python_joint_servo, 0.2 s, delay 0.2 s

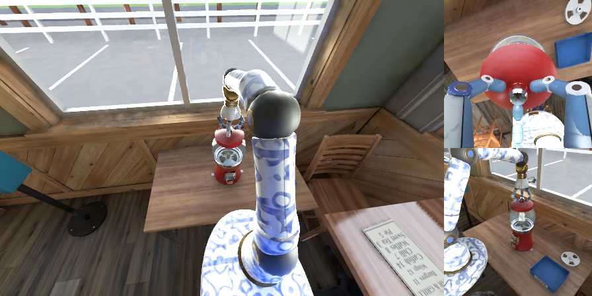R joints -6 26 -3 83 2 72 139, 555 38 393, 0 1 -100, -72 -69 -1, 44, tips 0 -30 133, 26 15 132, -26 15 132. Torso joints 582. Base. Head -7 49. Camera 18 142 883, 66 -8 -75, -12 -99 0
arm.servo_j([-0.106, 0.445, -0.047, 1.442, 0.030, 1.254, 2.428])
arm.gripper.move(0.044)
arm.move_thumb(0.000, -0.030, 0.133)
arm.move_index(0.026, 0.015, 0.132)
arm.move_middle(-0.026, 0.015, 0.132)
torso.move(0.582)
base.move(0.000, 0.000, 0.000)
head.move(-0.121, 0.849)

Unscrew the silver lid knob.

arm.gripper.move(0.020)
arm.move_thumb(0.000, -0.016, 0.133)
arm.move_index(0.015, 0.009, 0.132)
arm.move_middle(-0.015, 0.009, 0.132)
